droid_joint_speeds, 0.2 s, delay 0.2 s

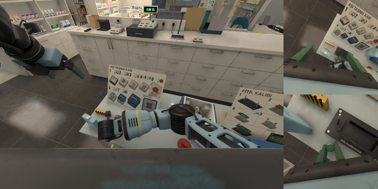R joints 69 -11 -99 86 -139 80 76, 322 178 42, 32 16 -93, 46 -89 1, 24. L joints 97 63 -59 125 -95 103 58, 405 299 397, 42 0 -91, -1 -100 0, 110. Torso joints 516. Base. Head 0 47. Camera 94 0 620, 68 0 -73, 0 -100 0

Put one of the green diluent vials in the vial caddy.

[0.06, 0.01, 0.06, 0.09, 0.05, 0.08, 0.01, 0.85, 0.00, 0.00, 0.00, 0.00, 0.00, 0.00, 0.00, 0.00, 0.000, 0.000, 0.000, 0.00, 0.00, 0.00]
